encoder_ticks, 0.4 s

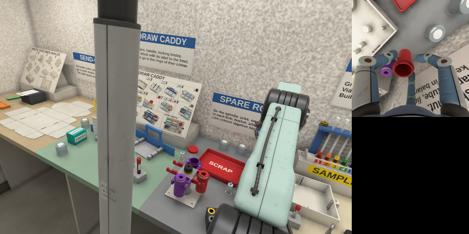R joints 2 60 40 3 71 -23, 703 -15 976, 6 5 -100, 94 34 7, 52, tips 0 -39 146, 19 11 143, -33 23 146. Torso joints 311. Base. Camera -225 36 1474, 81 38 -44, 46 -88 8
2074,2735,2501,2085,2860,1786,52,0,-39,146,19,11,143,-33,23,146,311,0,0,2048

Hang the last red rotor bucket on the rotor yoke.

2051,2581,2653,2080,2833,1803,37,0,-27,143,19,11,143,-22,7,142,311,0,0,2048
